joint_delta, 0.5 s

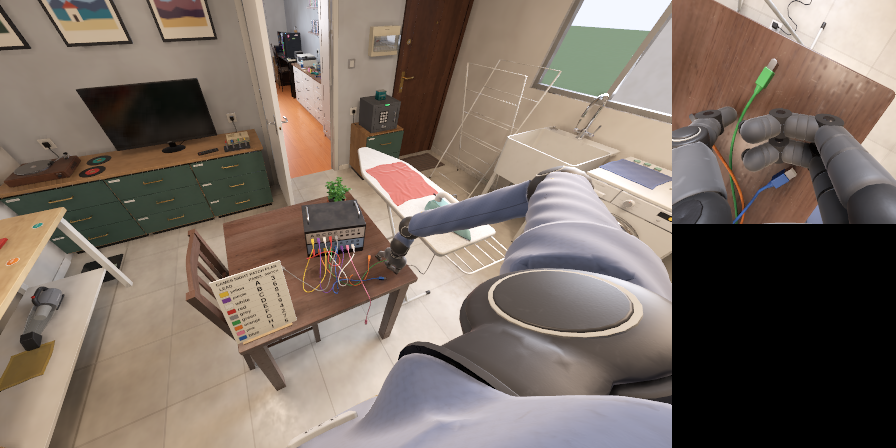R joints 54 73 -99 96 -38 -29 -89, 574 -668 761, 20 -20 -96, -95 -26 -15, 27, tips 0 -75 176, 15 -25 119, -15 -25 119. Torso joints 918. Base. Camera 124 -55 1739, 61 -39 -69, -54 -84 0

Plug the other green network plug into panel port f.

R487504500535502471517499t500501500i500500500m500500500 B500500500
